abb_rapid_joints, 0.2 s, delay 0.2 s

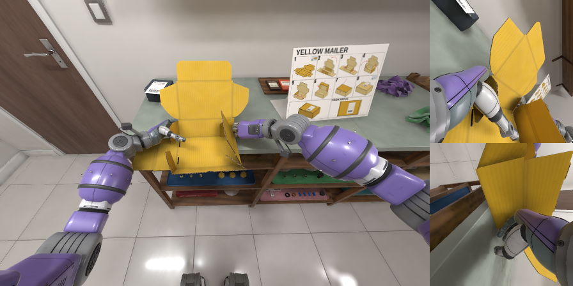R joints 67 47 -56 102 59 -35 -64, 584 -121 886, 74 -2 -67, -1 100 -4, 21, tips 15 29 124, 21 66 125, 4 63 124, -12 65 122. L joints 41 22 -5 84 95 -55 24, 557 108 928, -3 -100 -5, -98 2 19, 96, tips 16 20 119, 20 -114 119, 4 -113 122, -12 -113 119. Torso joints 437. Base. Head 0 50. Camera 161 0 1316, 64 0 -77, 0 -100 0
T_ROB_R: MoveAbsJ [67.0,47.3,-56.2,101.8,59.4,-34.9,-63.6], vmax, fine, tool0;
T_ROB_R: g_MoveTo 20.8;
T_ROB_R: Set_thumb [14.8,28.6,124.0];
T_ROB_R: Set_index [21.3,66.0,125.5];
T_ROB_R: Set_middle [4.0,62.9,123.7];
T_ROB_R: Set_ring [-12.5,65.2,121.7];
T_ROB_L: MoveAbsJ [40.7,22.0,-5.2,84.4,95.5,-54.8,24.1], vmax, fine, tool0;
T_ROB_L: g_MoveTo 96.0;
T_ROB_L: Set_thumb [15.6,20.4,119.2];
T_ROB_L: Set_index [20.3,-113.7,119.4];
T_ROB_L: Set_middle [4.0,-112.8,121.9];
T_ROB_L: Set_ring [-12.3,-113.2,118.5];
Set_torso [437.0];
Set_base [0.0,0.0,0.0];
Set_head [0.0,50.1];

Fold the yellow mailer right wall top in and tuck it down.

T_ROB_R: MoveAbsJ [66.5,46.0,-56.8,101.2,56.8,-35.3,-62.6], vmax, fine, tool0;
T_ROB_R: g_MoveTo 27.6;
T_ROB_R: Set_thumb [14.8,29.3,124.1];
T_ROB_R: Set_index [21.3,65.0,126.0];
T_ROB_R: Set_middle [4.9,77.6,126.2];
T_ROB_R: Set_ring [-12.4,65.3,121.7];
T_ROB_L: MoveAbsJ [41.2,21.5,-5.8,83.9,95.9,-55.5,23.0], vmax, fine, tool0;
T_ROB_L: Set_thumb [13.3,17.1,120.2];
T_ROB_L: Set_index [23.4,-107.0,123.3];
T_ROB_L: Set_middle [4.1,-112.5,121.5];
T_ROB_L: Set_ring [-12.2,-113.4,118.4];
